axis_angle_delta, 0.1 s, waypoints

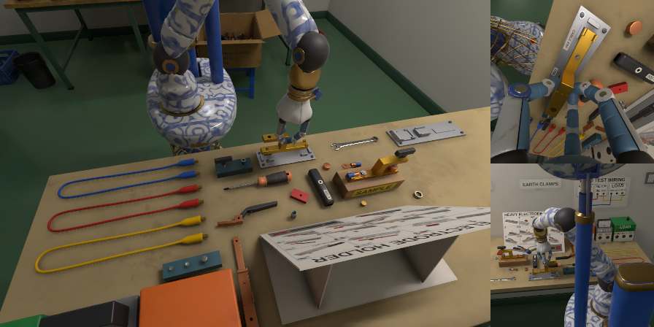R 372 290 98, 0 -7 -100, 100 -3 0, 11, tips 0 -29 146, 6 3 146, -4 4 145. Base. Camera 812 68 583, -61 14 -78, 22 98 1

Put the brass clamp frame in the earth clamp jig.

position: 0.0 0.8 -0.8; rotation: -0.66 0.50 -0.56 2.5; gripper: 2.2; thumb: 0.0 2.5 -1.2; index: -2.8 -1.6 -2.6; middle: 2.9 -1.8 -2.6
base: 0.0 0.0 0.1
